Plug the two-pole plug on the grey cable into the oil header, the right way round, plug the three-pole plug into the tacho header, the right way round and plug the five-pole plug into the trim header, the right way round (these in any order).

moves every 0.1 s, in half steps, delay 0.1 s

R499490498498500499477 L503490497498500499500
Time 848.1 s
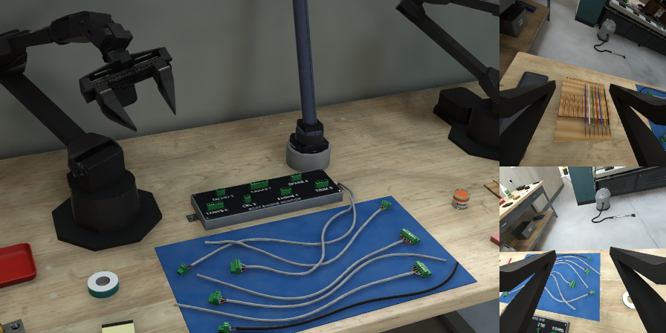C532 R466626478554553435416528453066 L676652552513554417412468466066

R498492499500506500500
R492492494501514502500
R491506497505522509500
R491520497505530515500
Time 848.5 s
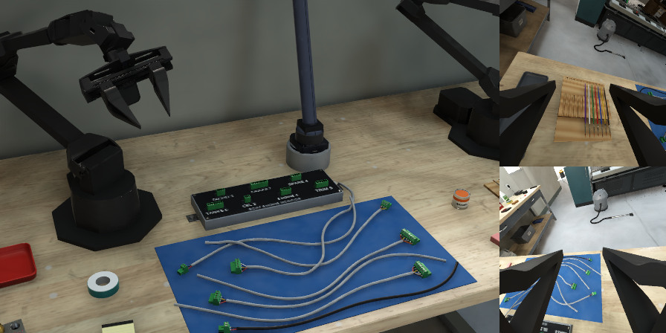C532 R465627478551554433414530459044 L676652552513554417412468466066

R492530494503540518500
R496538493502546520500
R498554494502550520500
R501568498501552518500
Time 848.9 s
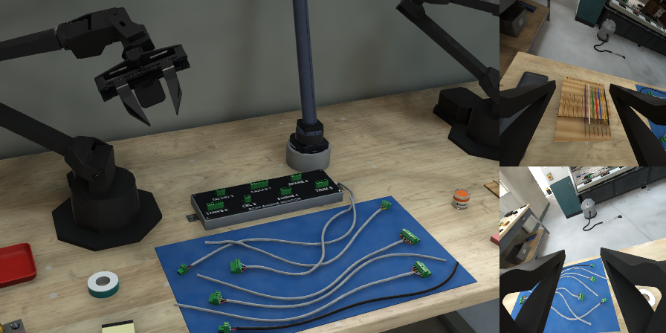C532 R465633478532561428405526480043 L676652552513554417412468466066

R506582505503552516500
R511592509505550515500
R514600512506548513500
R516606512508548512500
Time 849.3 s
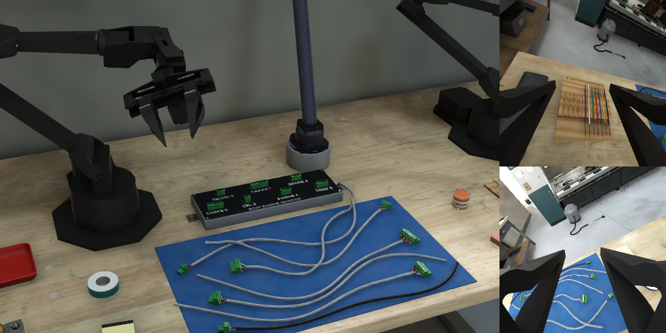C532 R466646479505565424402519510043 L676652552513554417412468466066

R522610510509550510500
R528612508511552507500
R527610507512552505500
R528606508512552505500
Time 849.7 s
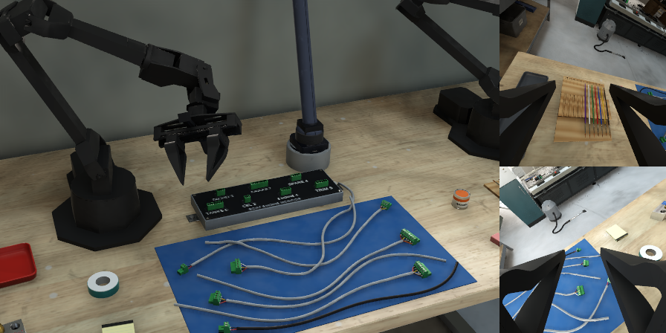C532 R469664481481568429408513537043 L676652552513554417412468466066

R527596507512550505500
R525588507514550504500
R520572504514548504500
R513556502511546503500
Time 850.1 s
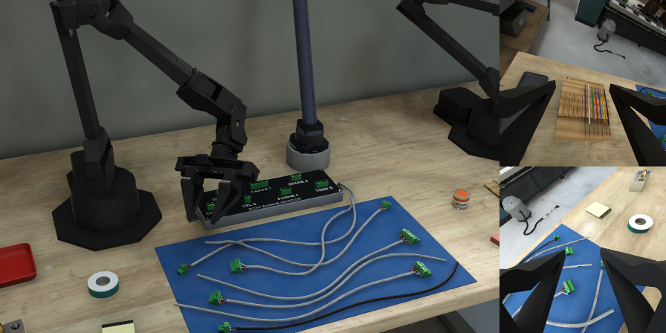C532 R472680483461570441420506560043 L676652552513554417412468466066

R508538500509540503500
R508524498509532502500
R507512496
R508504498504512499500
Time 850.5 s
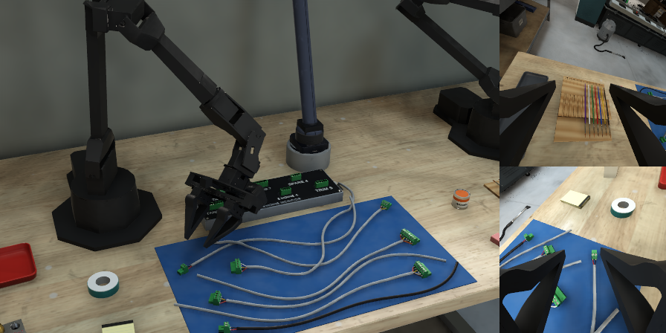C532 R473687483448572454434501575043 L676652552513554417412468466066

hold
hold
hold
R494512502505506494482
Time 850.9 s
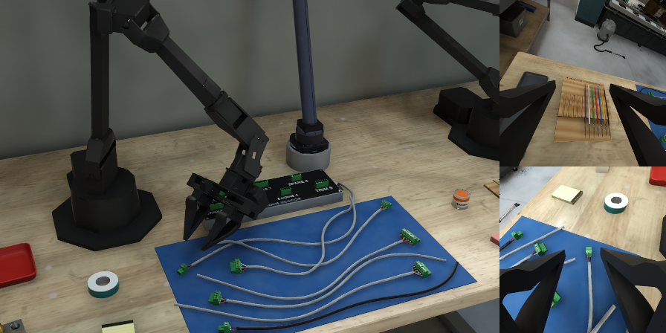C532 R473688483446572456436499577043 L676652552513554417412468466066

R482530501508508493500
R473548502512512490500
R471556500512514490500
R479548500
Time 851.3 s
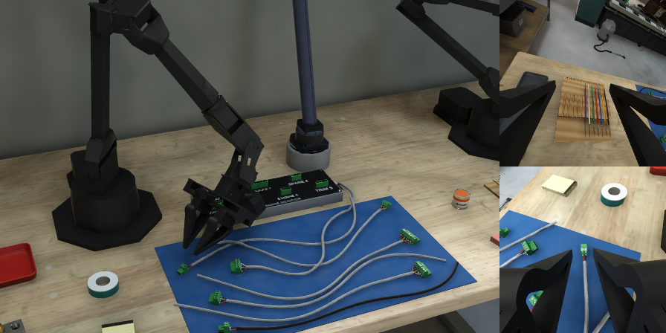C532 R471692484447576461439498579025 L676652552513554417412468466066

R489536497
R494524495
R496518495498502501500
R496512495
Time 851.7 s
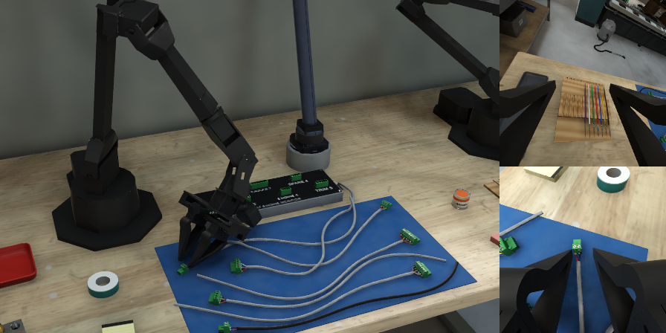C532 R469698484448578465442497581025 L676652552513554417412468466066

R497508497
R497504497
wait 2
R509496489499496496500
R517492480500492494500
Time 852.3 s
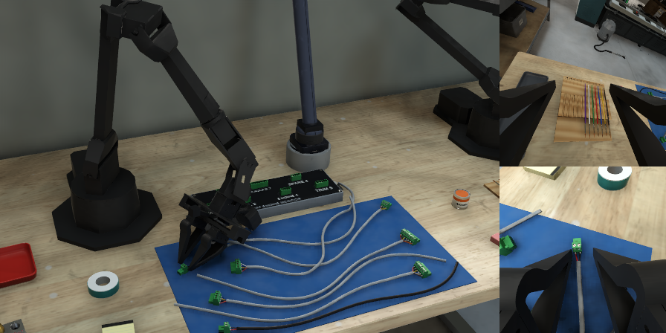C532 R469699483447577465442497581026 L676652552513554417412468466066

R511496482499494496500
R502502485499496498500
R497504490498500499500
R497506490
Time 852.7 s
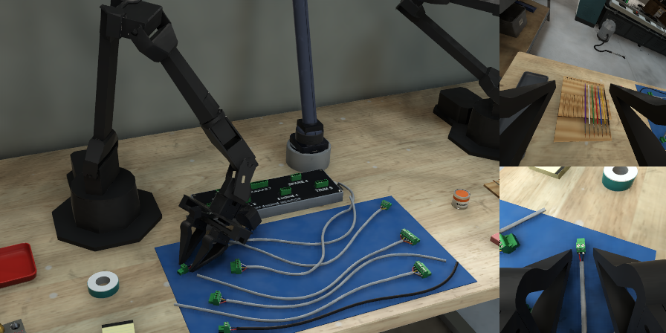C532 R470699482449578464439497579026 L676652552513554417412468466066

hold
hold
R496506493500502500474
hold
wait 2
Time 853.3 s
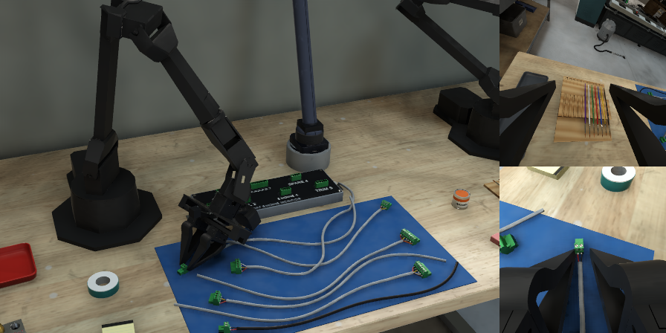C532 R469699483448577464440497580013 L676652552513554417412468466066

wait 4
R506498492498508492500
R512490492497516489500
R517484495495528483500
R522478498494536479500
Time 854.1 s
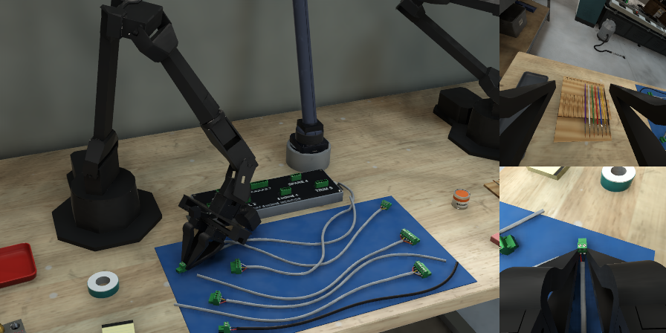C532 R469699483448577464441497581009 L676652552513554417412468466066

R528472502493540475500
R531470507493542475500
R537470512493544475500
R540470515493546475500
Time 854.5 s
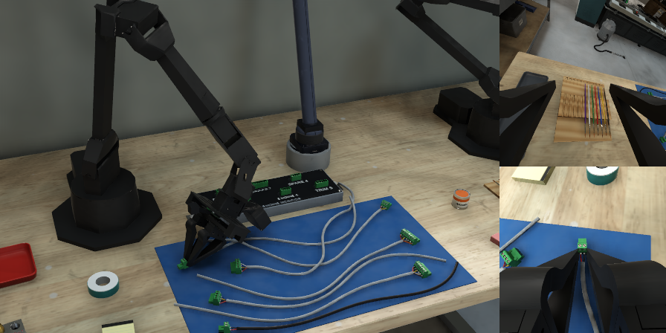C532 R471697483449581473458504591009 L676652552513554417412468466066

R544470522493544475500
R548468527494544473500
R551468531494542475500
R552468535494542475500
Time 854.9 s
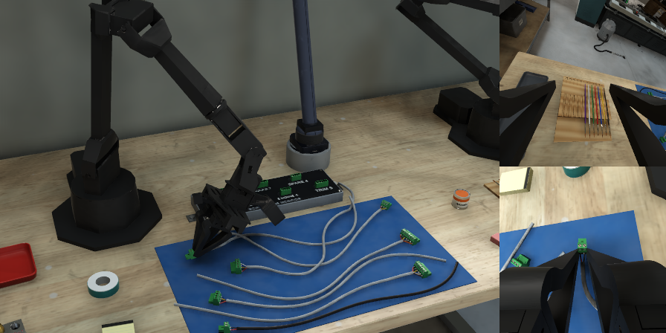C532 R476695487452586482483511598009 L676652552513554417412468466066

R555468536493542475500
R555468536493544475500
R557468537493542475500
R557468537494542475500
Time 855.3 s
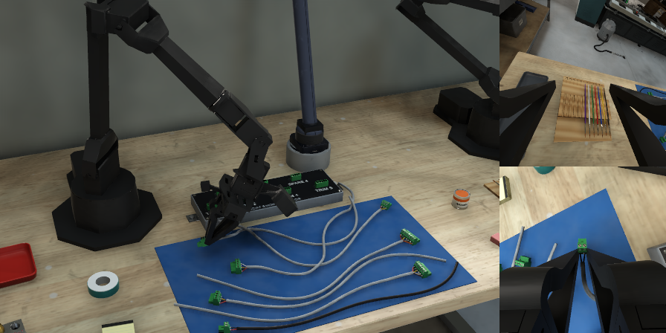C532 R482692493458590490508514599009 L676652552513554417412468466066

R558470539494542475500
R558472541494542473500
R556474542494542473500
R556474542494542473500
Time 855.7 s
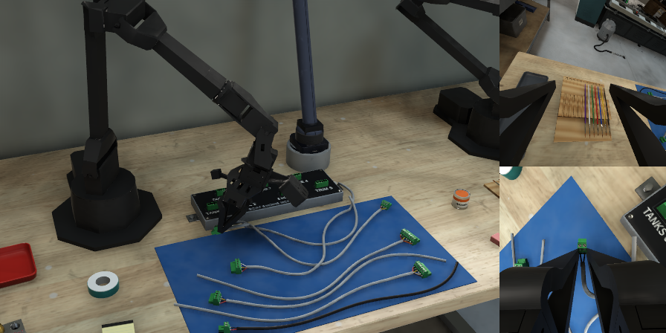C532 R488689499465594497534516593009 L676652552513554417412468466066

R556472540494542475500
R553472538494542475500
R545478539493542477500
R537482539494544479500
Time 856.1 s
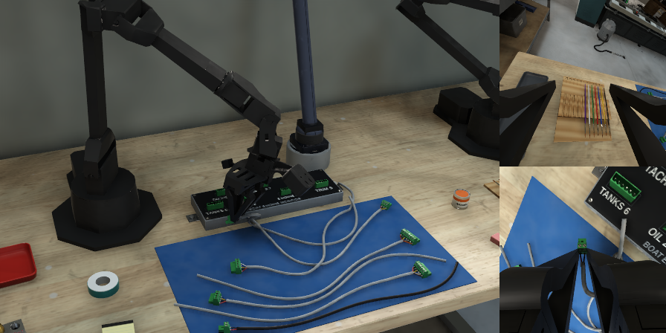C532 R495687505474597501557514581009 L676652552513554417412468466066

R532484538494544479500
R530486537494542479500
R527488534493542477500
R522490533493542477500
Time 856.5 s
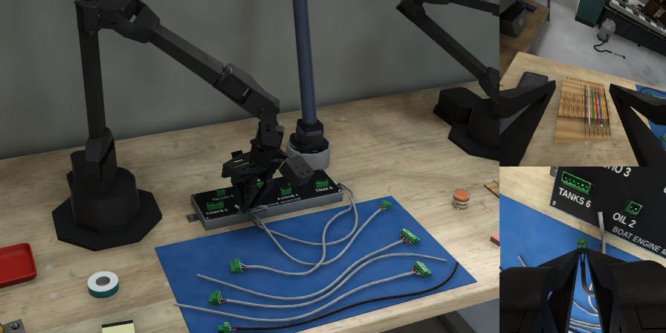C532 R499687511484599503577511563009 L676652552513554417412468466066

R519490530493542477500
R514492525492542479500
R510492520492538479500
R505494515492534481500
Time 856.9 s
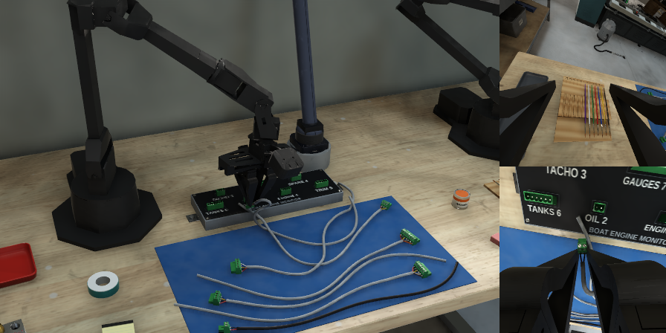C532 R502687515494600501591505541009 L676652552513554417412468466066

R503494511495526485500
R502494508497518489500
R503492503497510490500
hold
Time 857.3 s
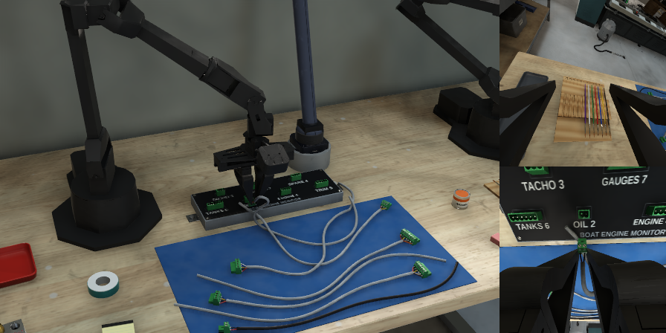C532 R502687517500600499597500525009 L676652552513554417412468466066

hold
R495486491
R485482479
R471484467496500493500
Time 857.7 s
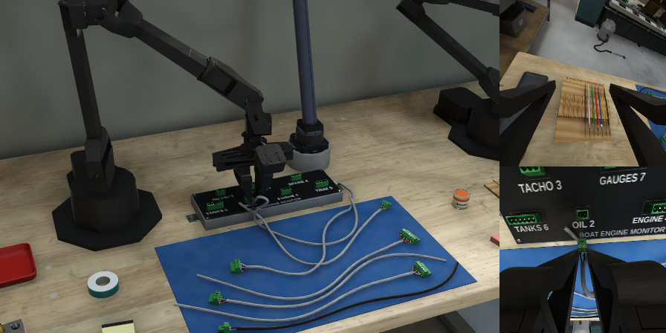C532 R502687517502600498597499523009 L676652552513554417412468466066

R463490461495500491500
R463498467495502491500
R473502479495502491500
R484502488
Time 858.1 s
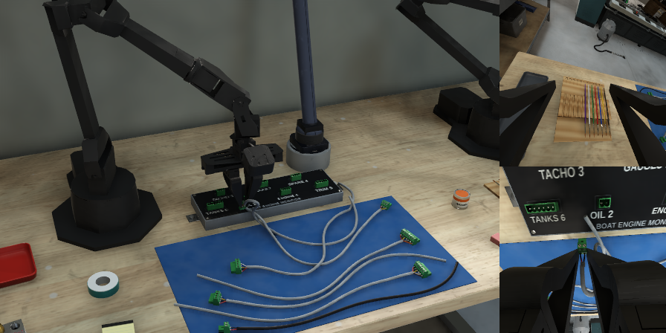C532 R497687512504600496597497523009 L676652552513554417412468466066

hold
R499496496499502496500
R503492495
hold
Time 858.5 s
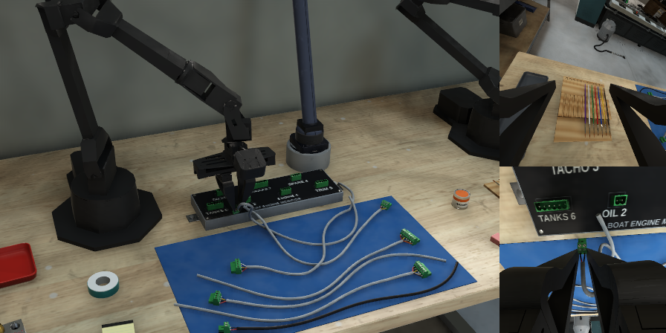C532 R494688511505600495597496523009 L676652552513554417412468466066

R505492494499502496508
R510498493501500498500
R516504491501498498500
R513516488502498499500
R509522487500498500500
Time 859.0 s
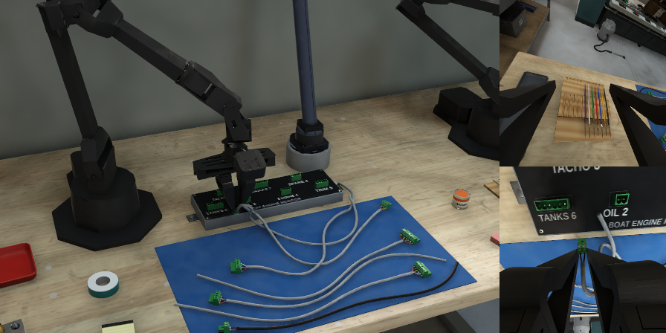C532 R494689511505600496597497523010 L676652552513554417412468466066

R504522493500500500500
R500518500
R497508505
R497498509499500498500
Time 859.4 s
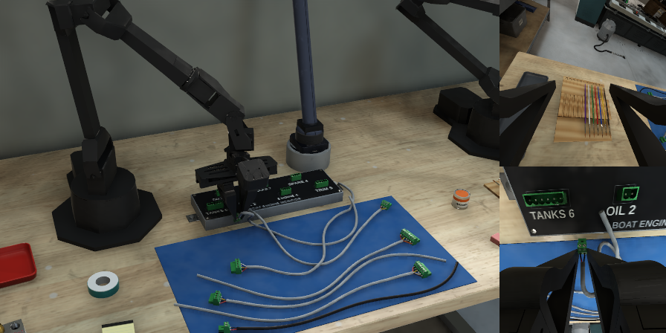C532 R495692510504600496597497524010 L676652552513554417412468466066

R496494516
R496490522504496499500
R504482520505498496500
R509478516510498497500
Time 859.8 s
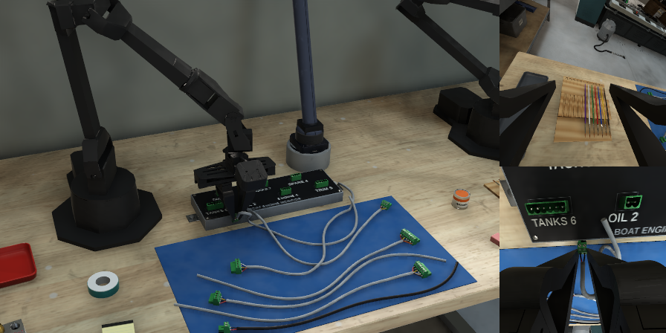C532 R494693511503600497597498524010 L676652552513554417412468466066

R510482518512500498508
R510486520517500501500
R510488520517500501500
R510490518517500501500
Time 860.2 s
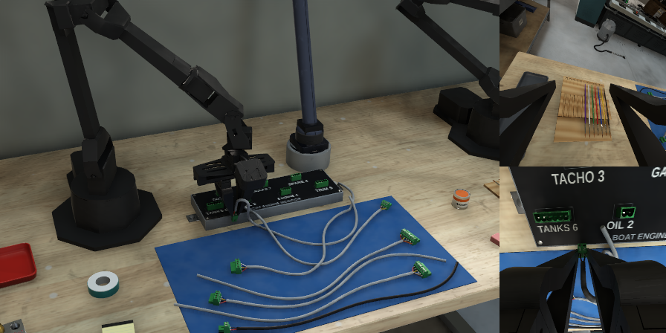C532 R493692513502600502597498524010 L676652552513554417412468466066

hold
R510492512
hold
hold
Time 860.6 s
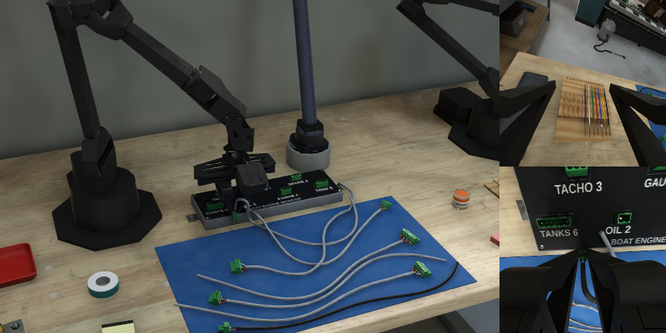C532 R493691515500600508597498524010 L676652552513554417412468466066

R513476502501500496490
R518458499498500494500
R523442508496498495500
R529432521
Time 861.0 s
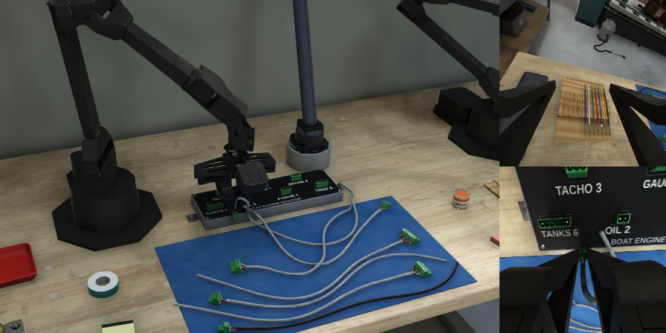C532 R493690515499600509597499524009 L676652552513554417412468466066

R534442538496496495500
R538458549497498497500
R539472553497498497500
R538484549497498497500
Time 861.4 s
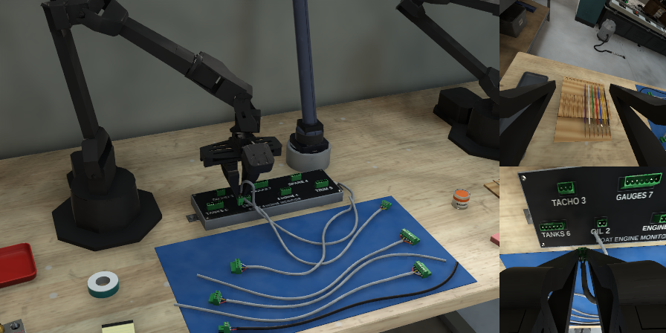C532 R496683519499600507597499524009 L676652552513554417412468466066

R531492541497498497500
R526496530
R520496519
R517494509498500494500
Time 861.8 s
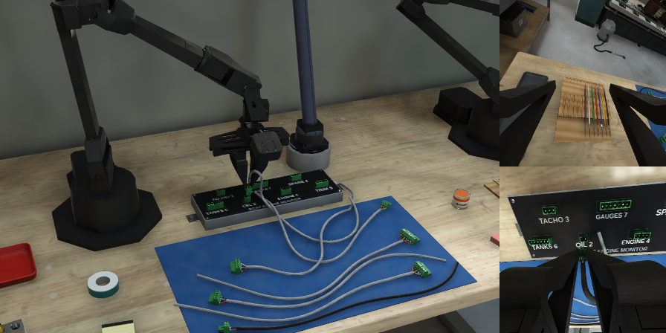C532 R500683526498600505597501524009 L676652552513554417412468466066

hold
hold
R508490506
R502490508498498494500
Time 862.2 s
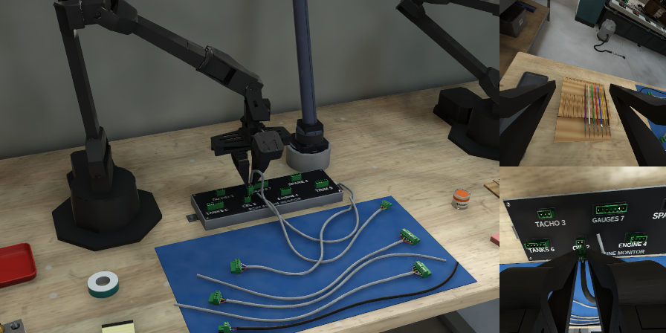C532 R500683527499600505597500524009 L676652552513554417412468466066

R500492508
R498496509
R496502507499500496500
R495506506499500498500
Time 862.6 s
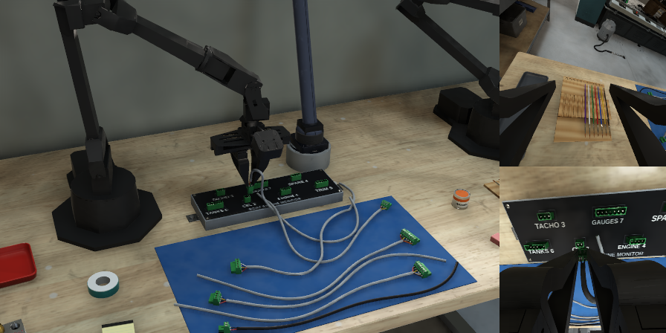C532 R500684528499600504597500525009 L676652552513554417412468466066

R497508505
R499506502
R499504502
hold
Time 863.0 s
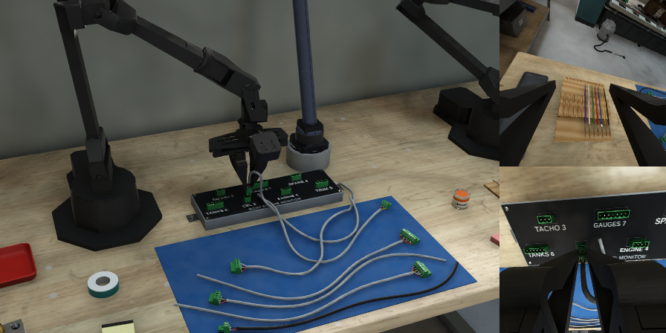C532 R499685528499600504597500524009 L676652552513554417412468466066

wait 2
R501500502
R500500500502500499500
R499502502
R499502504
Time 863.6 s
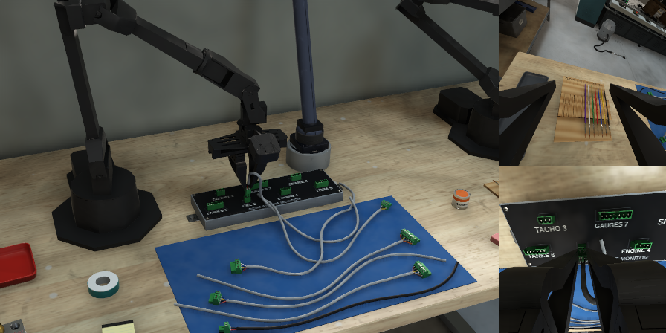C532 R499686528499600504597500524009 L676652552513554417412468466066

R499502504
hold
R499502504
R499504504
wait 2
R496502501502500501500
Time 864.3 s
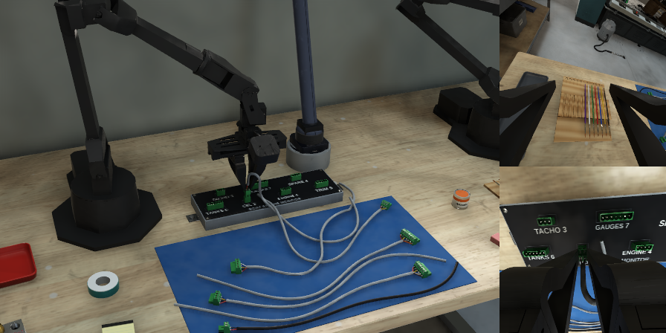C532 R499686528499600504597500524009 L676652552513554417412468466066

R495504497
R494504495
R494504495501502502500
hold
R495504497
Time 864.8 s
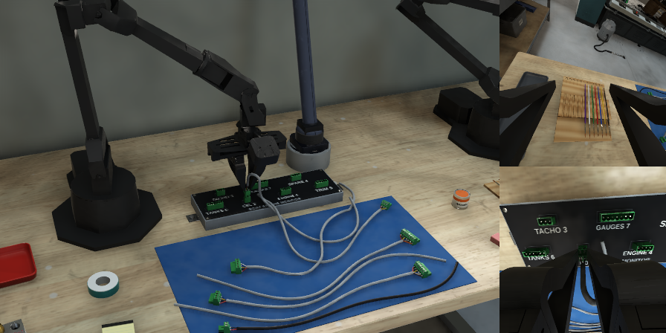C532 R499687528499600505597499524009 L676651552513554417412468466066

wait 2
R494506495
R494506495501502502500
R494508495
R494510495499502502500
R494512493497502503500
R493512492
R493512492
hold
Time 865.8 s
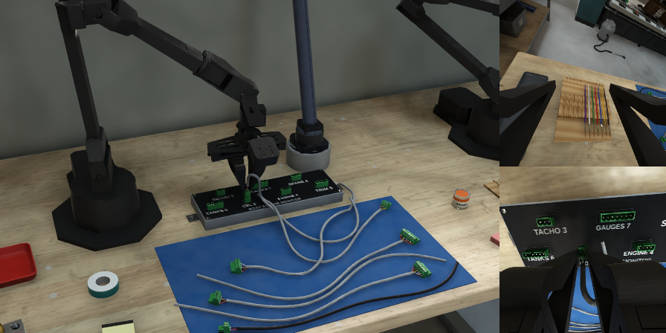C532 R499687528499600505597499524009 L676651552513554417412468466066

hold
R500506494502500501500
R507502494507500502500
R502506493505500503500
R496514493501502504500
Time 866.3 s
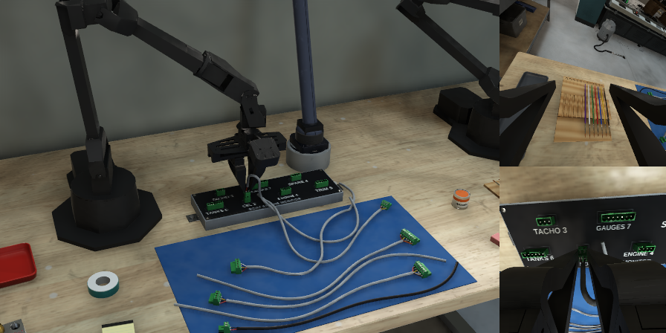C532 R499687528499600507597499525009 L676651552513554417412468466066

R493518490
R490520488497502505500
R490518488
hold
